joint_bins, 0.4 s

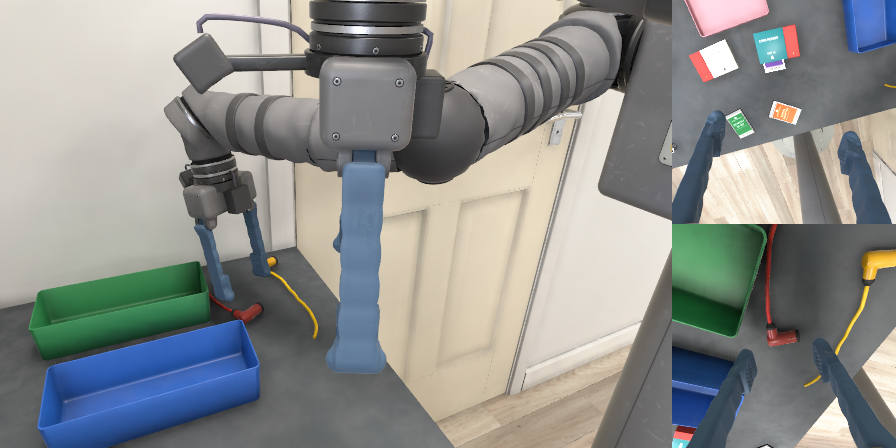R joints 79 -16 90 82 58 120 -43, 531 -413 872, -10 19 -98, -90 -44 0, 64. L joints 97 4 -80 72 138 -127 83, 552 -56 1082, 0 0 -100, -51 -86 0, 124. Camera 703 175 1272, -44 -77 -45, -87 49 2

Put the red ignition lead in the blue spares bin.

115 130 127 121 146 119 136 131 128 128 128 128 128 128 128 255
